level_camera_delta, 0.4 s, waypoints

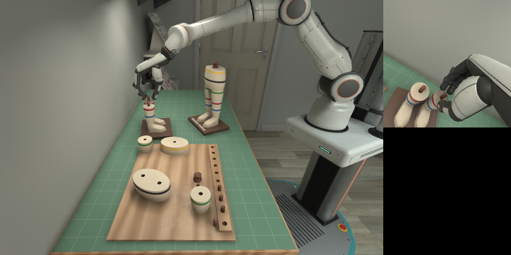R -195 320 851, -7 100 0, -100 -7 5, 25, tips 21 44 177, 34 89 178, 9 91 178, -14 58 88, -30 56 83. Base. Camera 492, 0 50 87, 100 -1 0

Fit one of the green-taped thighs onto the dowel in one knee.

R501463500500500500502t500499500i500502500m500501500r500499505l500500501 B500500500
